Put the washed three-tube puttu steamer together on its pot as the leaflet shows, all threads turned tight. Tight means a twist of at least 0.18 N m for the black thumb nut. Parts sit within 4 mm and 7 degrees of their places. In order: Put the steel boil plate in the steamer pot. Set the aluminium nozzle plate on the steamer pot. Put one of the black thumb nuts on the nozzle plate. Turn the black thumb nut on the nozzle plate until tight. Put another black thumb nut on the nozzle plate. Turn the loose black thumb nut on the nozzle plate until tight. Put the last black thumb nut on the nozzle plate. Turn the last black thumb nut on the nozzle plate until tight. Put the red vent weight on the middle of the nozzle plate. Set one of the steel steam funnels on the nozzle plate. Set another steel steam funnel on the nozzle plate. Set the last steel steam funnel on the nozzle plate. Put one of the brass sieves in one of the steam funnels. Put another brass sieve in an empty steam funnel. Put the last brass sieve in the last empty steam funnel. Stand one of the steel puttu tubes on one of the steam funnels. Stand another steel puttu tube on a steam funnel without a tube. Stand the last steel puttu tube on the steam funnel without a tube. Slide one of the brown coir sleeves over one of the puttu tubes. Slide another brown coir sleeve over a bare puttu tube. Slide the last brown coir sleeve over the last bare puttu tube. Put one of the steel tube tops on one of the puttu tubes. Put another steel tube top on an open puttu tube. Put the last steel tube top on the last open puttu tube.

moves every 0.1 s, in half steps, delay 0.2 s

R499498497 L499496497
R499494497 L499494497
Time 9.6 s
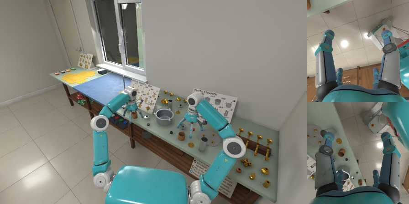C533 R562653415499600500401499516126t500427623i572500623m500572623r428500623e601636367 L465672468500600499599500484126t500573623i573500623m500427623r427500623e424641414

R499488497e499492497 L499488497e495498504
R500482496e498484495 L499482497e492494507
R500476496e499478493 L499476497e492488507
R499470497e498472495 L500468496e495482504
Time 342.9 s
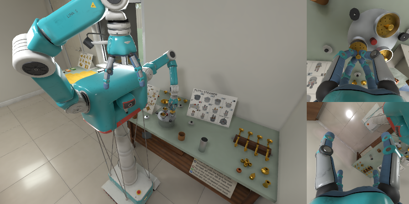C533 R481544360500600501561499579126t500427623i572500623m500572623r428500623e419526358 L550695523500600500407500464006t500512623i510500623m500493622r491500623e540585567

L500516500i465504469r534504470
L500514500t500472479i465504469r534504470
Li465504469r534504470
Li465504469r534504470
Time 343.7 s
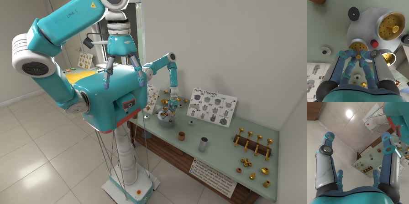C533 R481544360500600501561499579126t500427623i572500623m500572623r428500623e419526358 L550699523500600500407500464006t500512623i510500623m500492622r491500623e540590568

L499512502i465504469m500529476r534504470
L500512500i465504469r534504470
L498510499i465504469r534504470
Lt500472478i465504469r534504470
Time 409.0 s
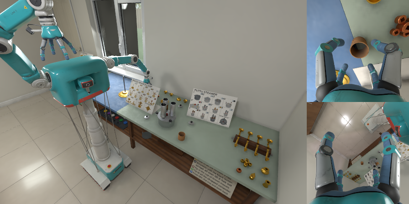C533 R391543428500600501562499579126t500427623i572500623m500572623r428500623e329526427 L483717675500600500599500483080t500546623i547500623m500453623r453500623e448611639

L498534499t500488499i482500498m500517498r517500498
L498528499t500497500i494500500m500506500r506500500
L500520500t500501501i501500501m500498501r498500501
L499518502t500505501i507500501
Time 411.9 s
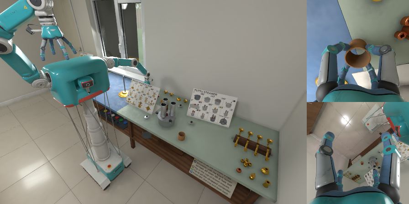C533 R392543428500600501562499579126t500427623i572500623m500572623r428500623e329526427 L484723676500600500599500484052t500532622i533500622m500466623r467500623e447619638

L517458484
L534450466500502500500
L555446448500504500500
L570448433500506500500e533458477
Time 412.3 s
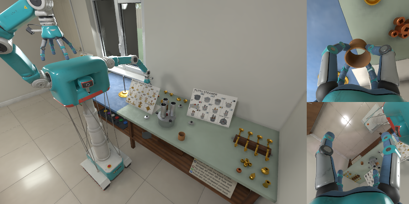C533 R391543428500600501562499579126t500427623i572500623m500572623r428500623e329526427 L486715674500600500599500484052t500532622i533500622m500466623r467500623e449611639

L578450426499508502500
L582450424499508502500
L583454422500510500500
L583456422500512500500
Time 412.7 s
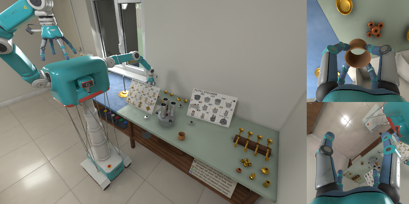C533 R392544428500600501562499579126t500427623i572500623m500572623r428500623e329526427 L500704661500600500598500480052t500532622i533500622m500466623r467500623e455601634

L581456421500514500500
L580456418500516500500
L575458415500516500500
L568458416498516499500
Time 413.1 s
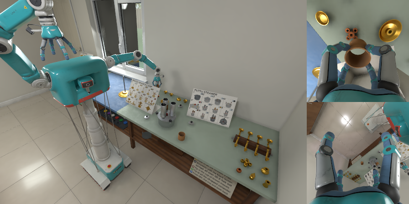C533 R392543428500600501562499579126t500427623i572500623m500572623r428500623e329526427 L518695643499600500596501471052t500532622i533500622m500466623r467500623e461600628

L561458412498518499500
L554456409500518500500
L544458410500518500500
L533460413501516498500
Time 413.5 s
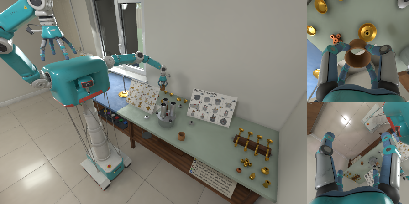C533 R392544428500600501562499579126t500427623i572500623m500572623r428500623e329526427 L534686625499600500591500459052t500532622i533500622m500466623r467500623e469601618

L522460412501516498500
L516458407500516500500
Re502500501 L510456401499516502500e516474466
L501456396499516502500
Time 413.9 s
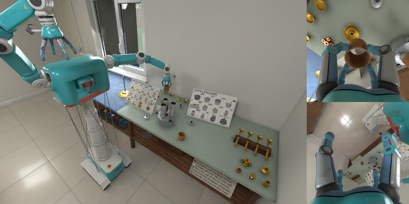C533 R392544428500600501562499579126t500427623i572500623m500572623r428500623e329526427 L542677605500600501585500447052t500532622i533500622m500466623r467500623e473599609

L493456399498516499500
L485458401498516499500
L474456400500516500500
L467456396500514500500
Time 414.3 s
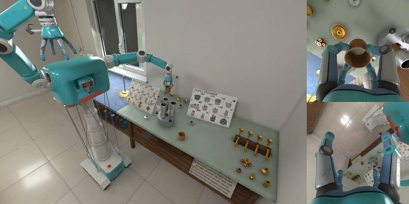C533 R392544428500600501562499579126t500427623i572500623m500572623r428500623e329526427 L543668582500600500578500437052t500532622i533500622m500466623r467500623e476593603

L462458393500512500500
L458460391499512502500
L457464390499510502500
L456468392498508499500e512482452
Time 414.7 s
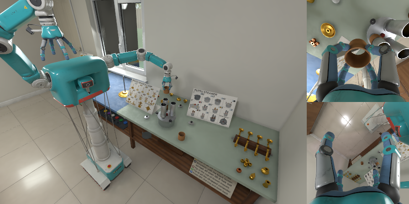C533 R392544428500600501562499579126t500427623i572500623m500572623r428500623e329526427 L536659560500600501570500429052t500532622i533500622m500466623r467500623e477588598

L457476395498506499500e509484450
L459484403
L466496416499502502500
L472510430
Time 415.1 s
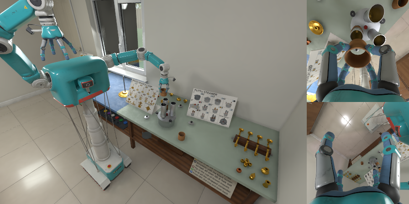C533 R392544428500600501562499579126t500427623i572500623m500572623r428500623e329526427 L527652536500600500566500424052t500532622i533500622m500466623r467500623e479584589

L477524449
L484532466
L491528484
L494522494
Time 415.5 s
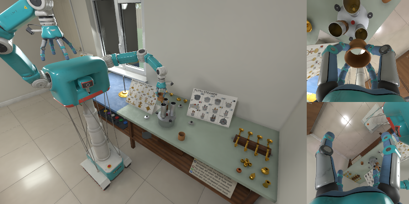C533 R392544428500600501562499579126t500427623i572500623m500572623r428500623e329526427 L520655520499600500565501424052t500532622i533500622m500466623r467500623e481586579

L496512498
hold
hold
L520500501
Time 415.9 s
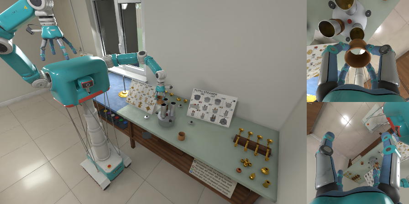C533 R392544428500600501562499579126t500427623i572500623m500572623r428500623e329526427 L519660517499600500565501424052t500532622i533500622m500466623r467500623e481589576

L539502503
L536506501
L525508500
L513508500501500498500
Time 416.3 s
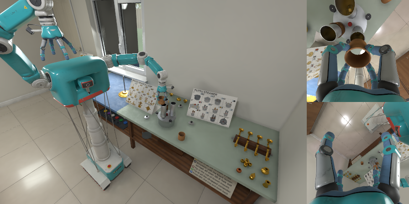C533 R392543428500600501562499579126t500427623i572500623m500572623r428500623e329526427 L524661517499600500565500424052t500532622i533500622m500466623r467500623e481590574

L505508503
L501510503
L500512500
L498514499
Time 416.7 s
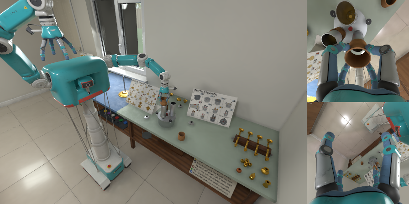C533 R392544428500600501562499579126t500427623i572500623m500572623r428500623e329526427 L528663517500600500565500424052t500532622i533500622m500466623r467500623e481593570

L497516501
Li462499480m500539479r538499480
L499500502i462499480r538499480
Li462499480r538499480
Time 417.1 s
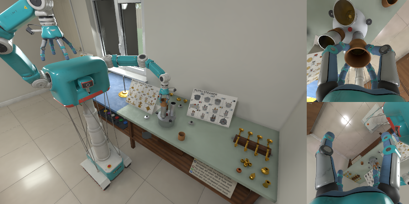C533 R392544428500600501562499579126t500427623i572500623m500572623r428500623e329526427 L528667517500600500565500424052t500532622i533500622m500466623r467500623e482595570

Li462499480r538499479
L497500501i462499480r538499479
L499518502i462499480r538499480
L499536502i462499480r538499480
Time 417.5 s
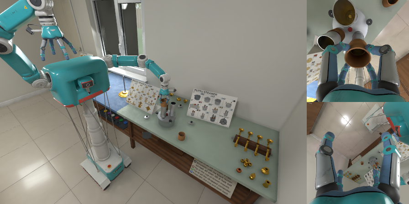C533 R392544428500600501562499579126t500427623i572500623m500572623r428500623e329526427 L528667517500600500565500424052t500532622i533500622m500466623r467500623e482595570

L499544502i462499480r538499480
L499544502i462499480r538499480
L499546502i462499480r538499480
L497546501i462499480r538499480
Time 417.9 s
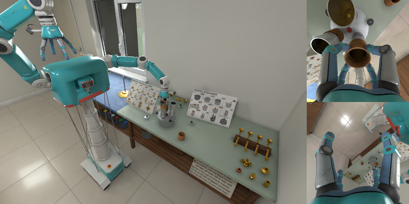C533 R392544428500600501562499579126t500427623i572500623m500572623r428500623e329526427 L528674517500600500565500424052t500532622i533500622m500466623r467500622e481599568

L499546502i462498480r538498480
L499544502i462498480r538498480
L499538502i462498480r538498480
L497530501i462498480r538498480
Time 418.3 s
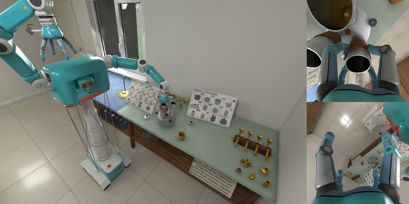C533 R392544428500600501562499579126t500427623i572500623m500572623r428500623e329526427 L528685517500600500565500424052t500532622i533500622m500466623r467500622e481606566

L497520501i462498480r538498480
L499512502i462498480r538498480
Li462498480r538498480
L498504504i462498480r538498480
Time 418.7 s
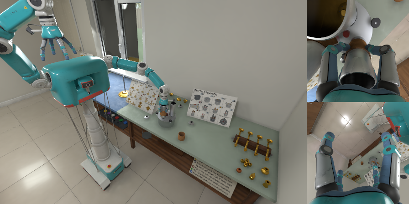C533 R392544428500600501562499579126t500427623i572500623m500572623r428500623e329526427 L528693517500600500565500424052t500532622i533500622m500466623r467500622e480611564

Li462498480r538498480
Li462498480r538498480
Lt500479492i470499487m500531487r530499487
Lt500493498i489499497m500512497r511499497
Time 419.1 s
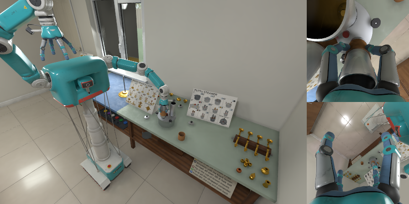C533 R391544428500600501562499579126t500427623i572500623m500572623r428500623e329526427 L528693517500600500565500424052t500532622i533500622m500466622r467500622e480611563

Lt500501500i501500500m500499500r499500500
Lt500502500i502500500m500498500r498500500
Lt500503500i503500500m500497500r498500500
Lt500503500i503500500m500497500r497500500
Lt500513500i512500500m500489500r488500500
Li512500500m500489500r487500500
